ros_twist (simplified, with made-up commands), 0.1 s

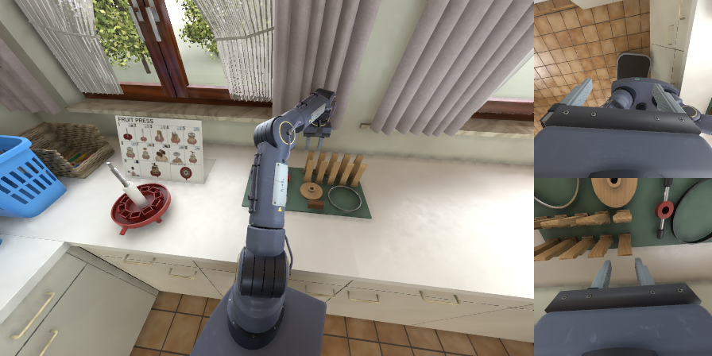R 45 -783 169, 0 -6 -100, 96 27 -2, 42. L 335 174 410, 0 0 -100, 0 -100 0, 110. Base. Head -69 46. Camera 0 -73 664, 25 -65 -72, -93 -36 0

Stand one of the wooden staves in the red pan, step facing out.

right_twist: {linear: {x: 0.009, y: -0.005, z: -0.149}, angular: {x: -0.02, y: 0.01, z: 0.03}}
right_gripper: {position: 0.042}
left_twist: {linear: {x: -0.001, y: -0.004, z: 0.001}, angular: {x: 0.00, y: 0.00, z: 0.00}}
left_gripper: {position: 0.110}
cmd_vel: {linear: {x: 0.000, y: 0.000}, angular: {z: 0.00}}
head: {pan: 0.00, tilt: 0.00}
